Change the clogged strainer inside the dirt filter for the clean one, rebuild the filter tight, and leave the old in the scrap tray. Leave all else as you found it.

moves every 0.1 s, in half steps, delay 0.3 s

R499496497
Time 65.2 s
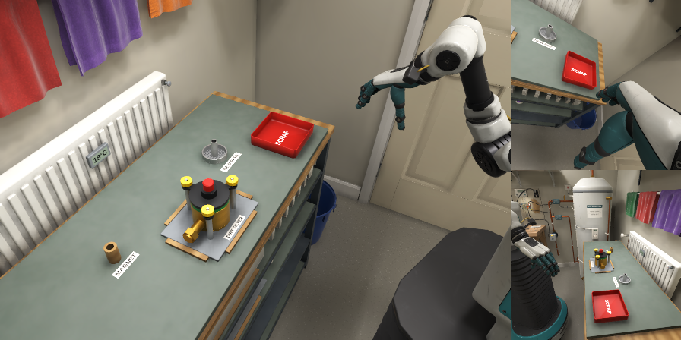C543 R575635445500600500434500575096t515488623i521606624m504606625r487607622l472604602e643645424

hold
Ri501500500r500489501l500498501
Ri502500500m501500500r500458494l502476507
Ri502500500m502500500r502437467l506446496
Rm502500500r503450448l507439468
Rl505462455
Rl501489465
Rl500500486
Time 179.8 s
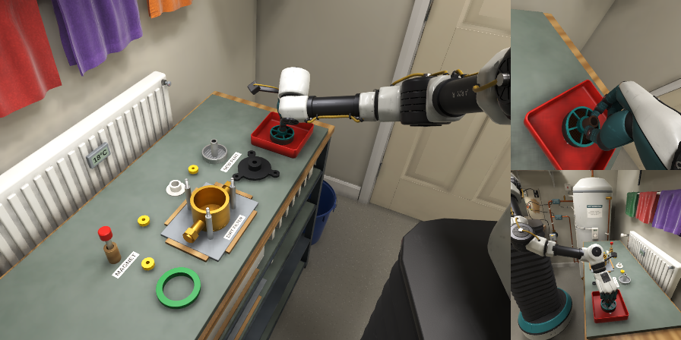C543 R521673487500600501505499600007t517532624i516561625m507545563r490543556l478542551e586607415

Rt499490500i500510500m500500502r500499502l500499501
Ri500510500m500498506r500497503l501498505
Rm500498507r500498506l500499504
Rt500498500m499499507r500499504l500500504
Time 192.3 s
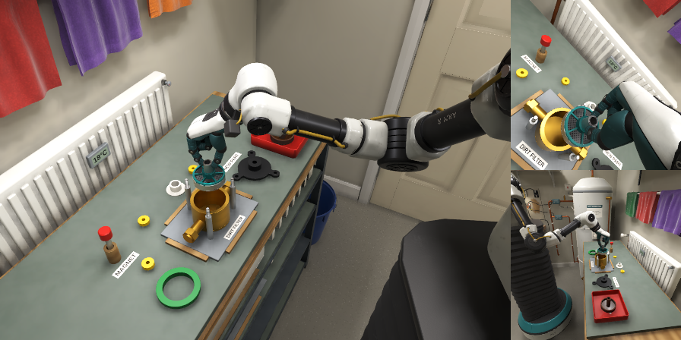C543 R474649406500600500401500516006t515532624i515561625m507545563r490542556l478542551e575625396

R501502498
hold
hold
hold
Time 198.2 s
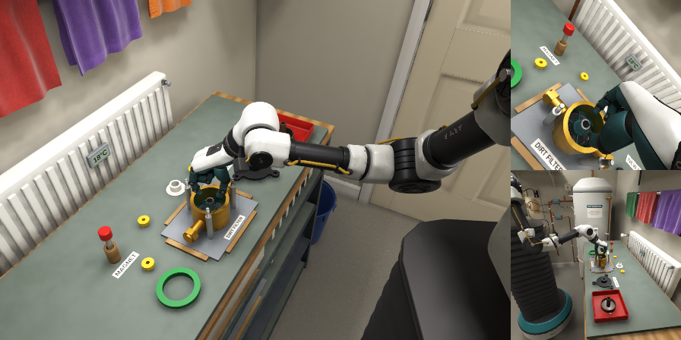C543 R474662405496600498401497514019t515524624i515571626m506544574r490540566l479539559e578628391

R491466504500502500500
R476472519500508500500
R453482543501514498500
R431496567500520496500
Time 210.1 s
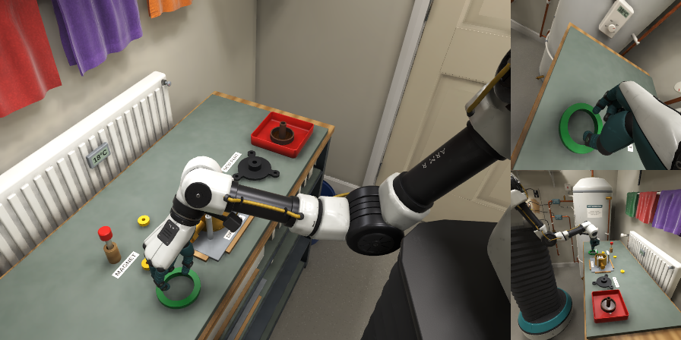C543 R462676356500600500432500427019t515523624i516571625m506544574r490540566l479539560e553633359

Rt500499500i500501500m500500501
Rt500492502i501510502m500501512
Rt500479502i502521502m499509532
Rt500471499i505527499m498538546
Rt500474497i506524496m501561536
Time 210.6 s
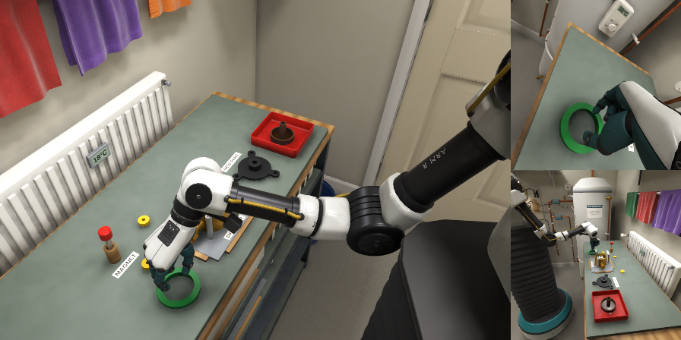C543 R462676356500600500432500427020t515522624i516572626m506543575r490540566l479539560e553633359

Ri506514497
Rm502528502
hold
hold
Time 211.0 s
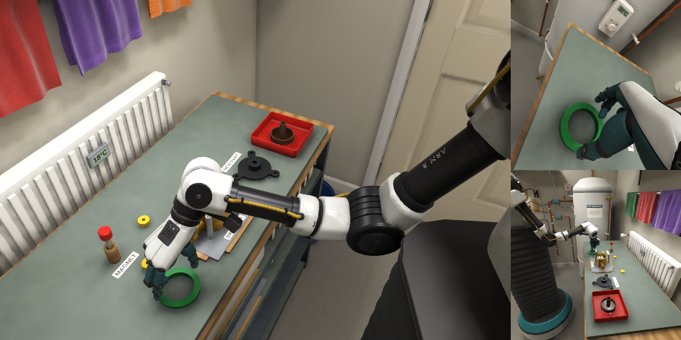C543 R461676356500600500432500427096t515490623i522605624m506598626r490540566l479539560e553633359

hold
R503502499
R504510497
R504522497502500501500
R504528497
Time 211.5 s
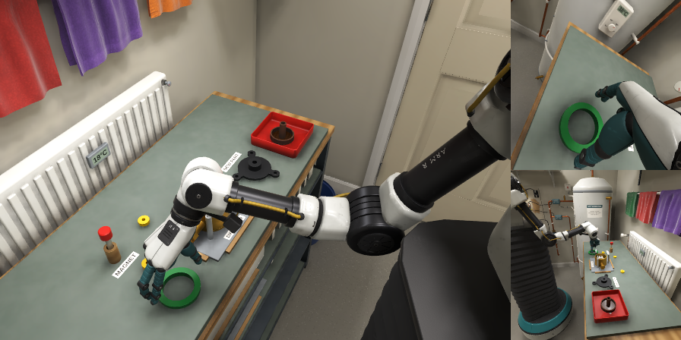C543 R461676356500600500432500427096t515488623i524606624m507606625r490540566l479539560e553633359

R501526498
R501520498
R501512498
R501506498
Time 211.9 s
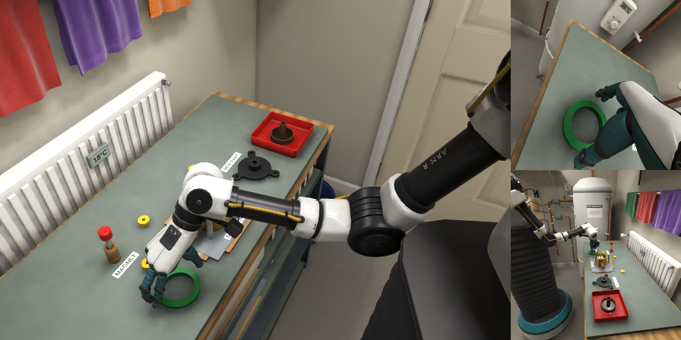C543 R462682356500600500432500427096t515488623i524606624m507606625r490540566l479539560e553633358

hold
hold
hold
Rt500510501i500488501m500488500
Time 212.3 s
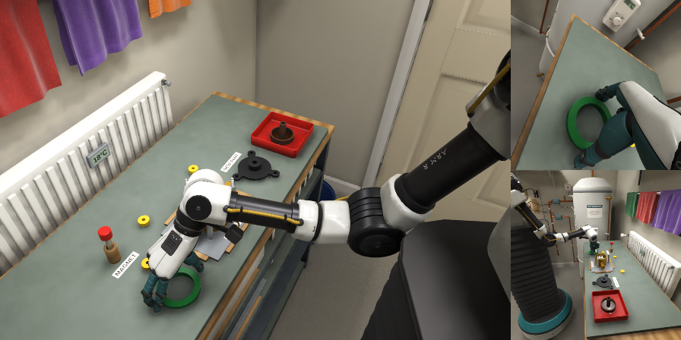C543 R462684356500600500432500427096t515488623i524606624m507606625r490540566l479539560e553633358

hold
Rt500508501i500495500m500495500
Rm499500500
Rt500509502i500497501m500497500r500500499l500500499
Rt501514502i499492502m500493500r500500497l501500497
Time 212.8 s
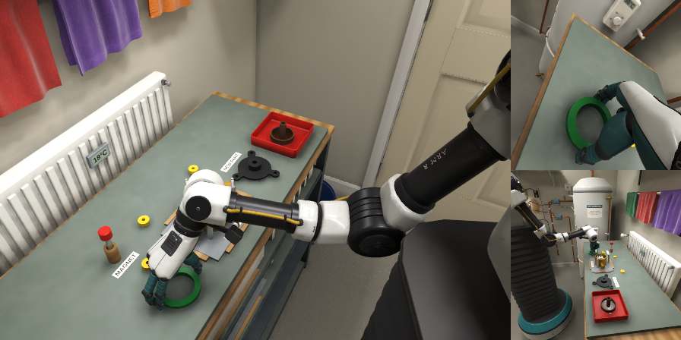C543 R462684356500600500432500427086t515495624i524597625m507596625r490540566l479539560e553633358

R501494498t501515502i499491502m500492501
R501486498t501515501i499491501m500492500r500500497l501501497
R501474498r500500497l501501497
R503460499t500515501r500500497
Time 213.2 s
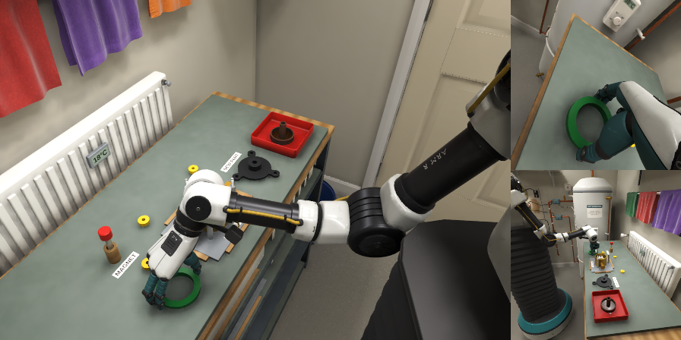C543 R462684356500600501432500427085t515497625i524598626m506597625r490540564l479539558e553633358

R504444497r500500497l500500498
R504432497
R501424498r500501497l500500498
R501418498
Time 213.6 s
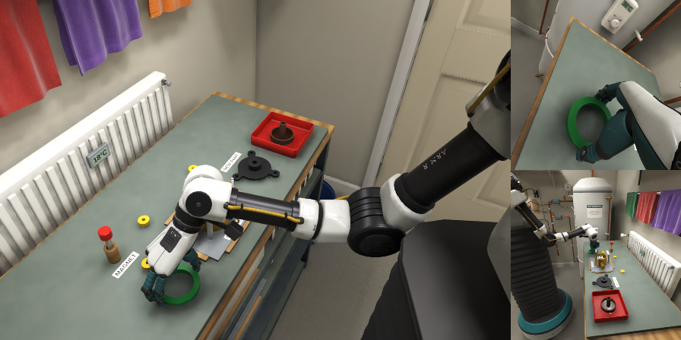C543 R462679356500600501432500427084t515497624i523597625m506596625r490540560l479540554e553633358

R504418509
R510424531500496500500r499501499l500501499
R518434563500492500500
R527446595498490499500
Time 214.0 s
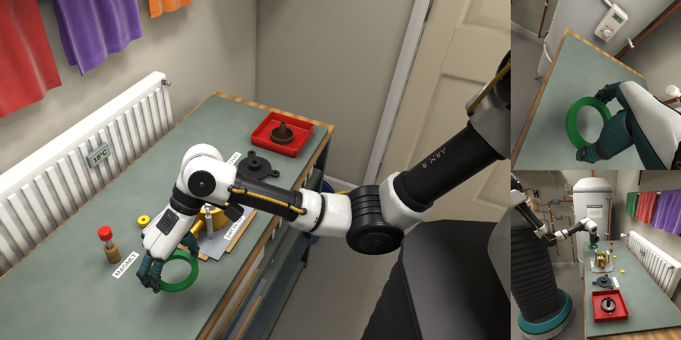C543 R462664356500600501432500427084t515497624i523597625m506596625r490541557l479540552e552632360

R533462614498488499500r500501499l500501499
R535476622500488500500
R535488622500488500500
R535498622500488500500
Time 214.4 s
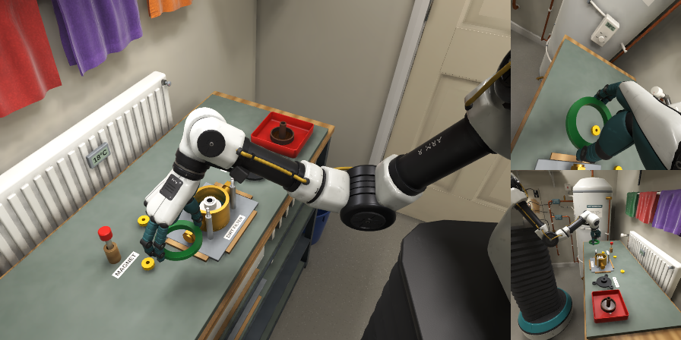C543 R466652374500600500437500423084t515497624i523597625m506596625r490542557l478541551e554627380

R532510607500488500500
R525522583500490500500
R516534550
R506544522
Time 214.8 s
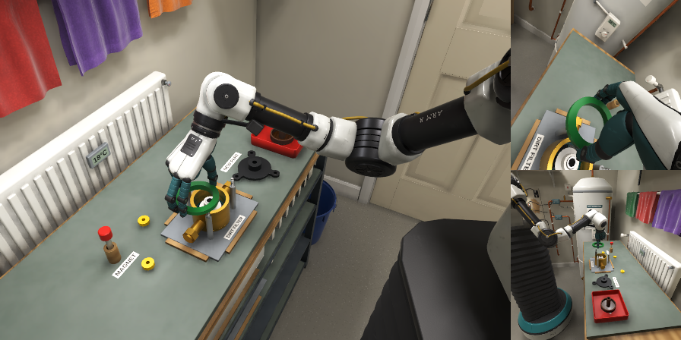C543 R473652398500600500443500417084t515497624i523597625m506596625r490542556l478542551e560617400

R503546504
R502540497
R502526497
hold
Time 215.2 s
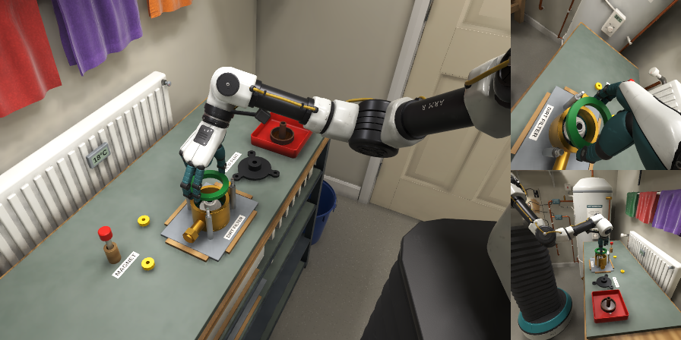C543 R474659405500600500446500416084t515497624i523597625m506596625r490542556l478542551e560616401

hold
R501496498
hold
hold
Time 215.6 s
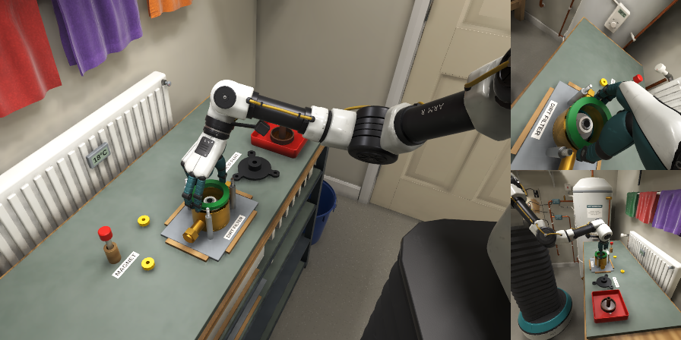C543 R474664405500600500445500416084t515497624i523597625m506596625r490542556l478542551e560617399

R501500498502500501500
R499502497
R502504497502500501500
hold
R501500498
R501500498
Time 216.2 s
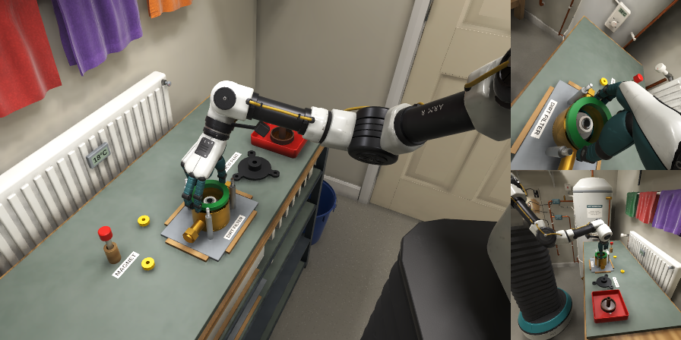C543 R474665405499600501445500416084t515497624i523597625m506596625r490542556l478542551e559618399

hold
R502500497
R501500498
R501502498
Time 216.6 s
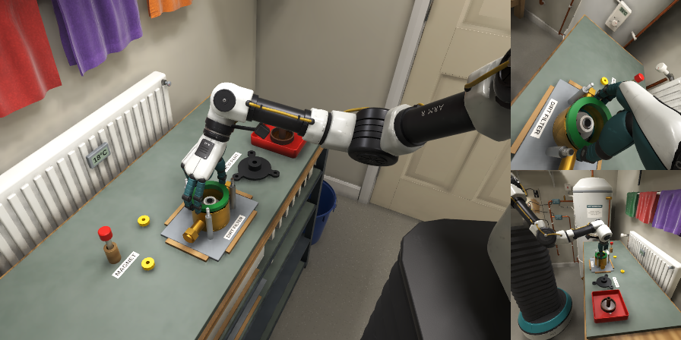C543 R474666405499600501445500416084t515497624i523597625m506596625r490542556l478542551e560618399

hold
hold
hold
Rt500507501i500496501m500497500
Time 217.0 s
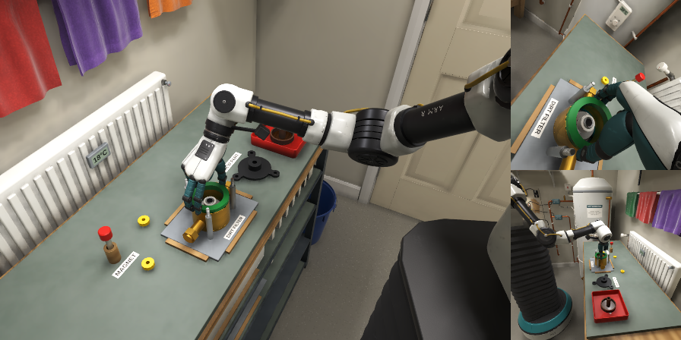C543 R474667405499600501445500416084t515497624i523597625m506596625r490542556l478542551e559618398

Rt500499500i500499500m500499500
R502494497t500498500i500502500m500502500
R502490497t500496500i500504500m500504500
R501484498t500495499i500506500m500508500r500499502l500499501
R501478498i500505499r500497503l501497503
R501474498r500499506l501498505
R503474499i500501500r500499504
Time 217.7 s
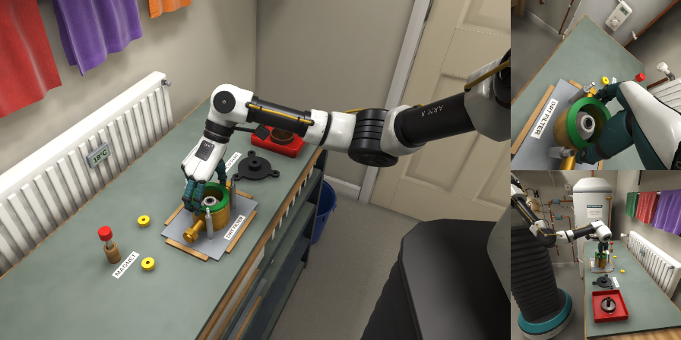C543 R474666405499600501445500416092t515493624i524601625m506599625r490542556l478542551e560618399

R503480499r500500503l500500502
Rr500500502l500500503
Rr500500502
Rr500500502l500500503
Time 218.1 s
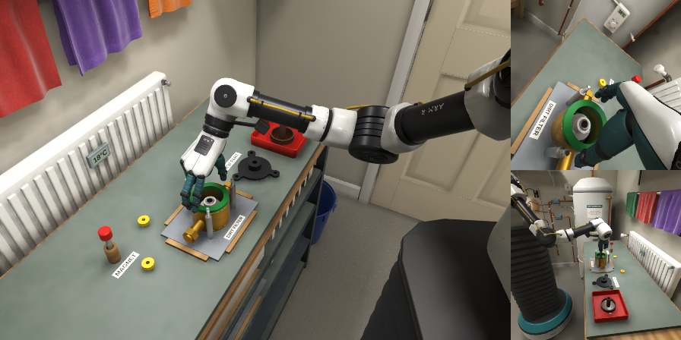C543 R474662405499600501445501416096t515490623i524605625m506604625r490540562l479539556e560617400

Rr500500502
R502494497t500516501i500488500m500488500r500500502
R502486497
R501476498t500514501i500489500m500488500
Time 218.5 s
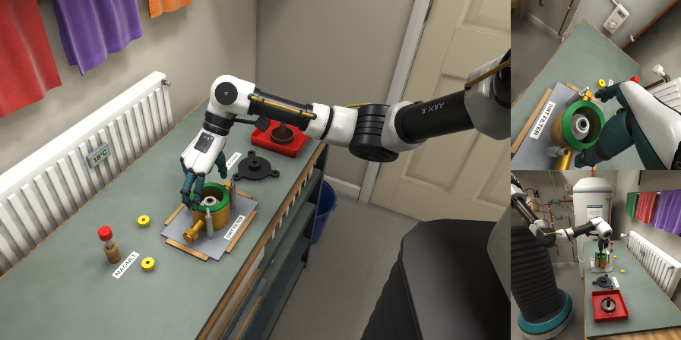C543 R474661405499600501445501416096t515490623i524604625m506604625r490540564l478539559e560617400

R501468498t500513500i500489500m500488500
R506468506500510500500t500507500i500487500m500488500
R513474518500530500500t500506500i500491500m500494500
R525486537500556500500i500496500m500495500
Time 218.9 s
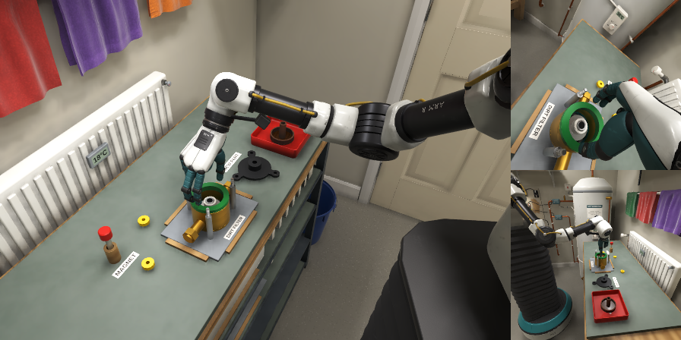C543 R474658405499600501445500416066t515508625i524589626m506589625r490540566l478539559e560616401

R534494553499580502500t501504500m500499500l501500500
R541502562499592502500t500499500
R540510561499594502500t500505499i500496499m500497499r500500499
R537518557499592502500t500499500i500499500m500498500r500500501
